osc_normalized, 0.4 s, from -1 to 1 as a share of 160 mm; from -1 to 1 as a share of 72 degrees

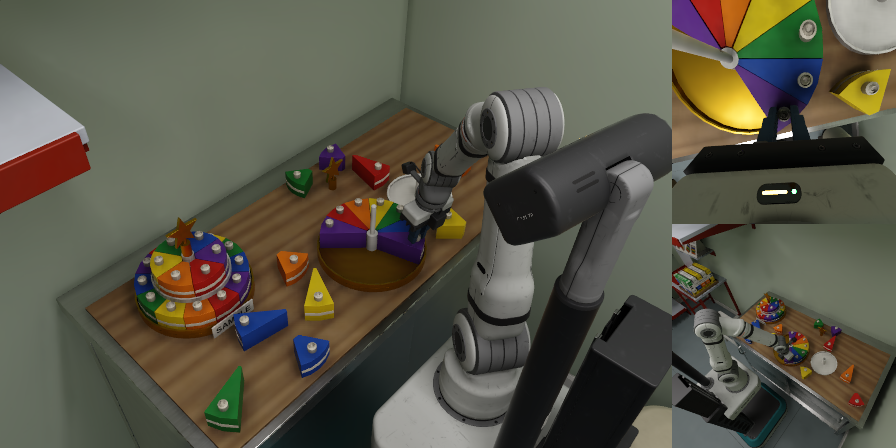R 370 -202 986, 19 -3 -98, -16 -99 0, 18. Base. Camera -180 646 1941, 51 -53 -68, -72 -69 0

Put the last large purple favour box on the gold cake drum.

[0.002, 0.001, -0.008, 0.000, 0.000, 0.000, 0.40, 0.000, 0.000, 0.000]
